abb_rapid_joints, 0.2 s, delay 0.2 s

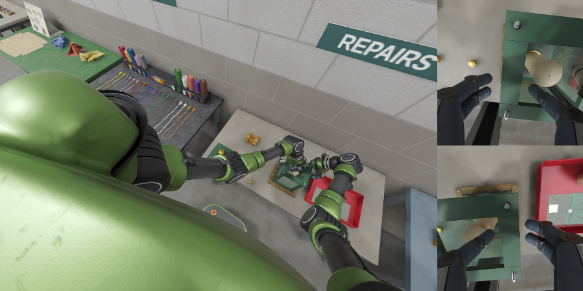R joints 12 26 63 38 -97 79, 609 -265 179, 0 -3 -100, 2 -100 3, 45, tips 0 -32 145, 12 31 146, -12 30 146. L joints -32 32 52 35 -66 114, 570 -142 179, 0 3 -100, 2 -100 -3, 55, tips 0 37 145, 12 -35 146, -12 -36 147. Torso joints 831. Base. Camera 90 34 1018, 40 26 -88, 54 -84 0
T_ROB_R: MoveAbsJ [11.5,25.8,62.9,37.6,-96.8,78.9], vmax, fine, tool0;
T_ROB_R: g_MoveTo 45.3;
T_ROB_R: Set_thumb [0.0,-31.8,145.1];
T_ROB_R: Set_index [11.5,30.7,146.2];
T_ROB_R: Set_middle [-11.5,30.4,146.3];
T_ROB_L: MoveAbsJ [-31.6,32.4,52.1,34.7,-65.7,113.5], vmax, fine, tool0;
T_ROB_L: g_MoveTo 55.2;
T_ROB_L: Set_thumb [0.0,36.8,145.4];
T_ROB_L: Set_index [11.5,-35.0,146.2];
T_ROB_L: Set_middle [-11.5,-36.0,146.8];
Set_torso [830.9];
Set_base [0.0,0.0,0.0];

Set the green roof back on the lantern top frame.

T_ROB_R: MoveAbsJ [13.0,19.3,79.2,33.1,-106.6,57.9], vmax, fine, tool0;
T_ROB_R: g_MoveTo 45.0;
T_ROB_R: Set_thumb [0.0,-31.9,145.6];
T_ROB_R: Set_index [11.5,30.4,146.1];
T_ROB_R: Set_middle [-11.5,30.6,146.3];
T_ROB_L: MoveAbsJ [-26.3,23.4,71.0,34.3,-77.0,114.6], vmax, fine, tool0;
T_ROB_L: g_MoveTo 54.9;
T_ROB_L: Set_thumb [0.0,36.8,145.6];
T_ROB_L: Set_index [11.5,-35.5,146.1];
T_ROB_L: Set_middle [-11.5,-36.0,147.0];
Set_base [0.2,0.1,0.0];
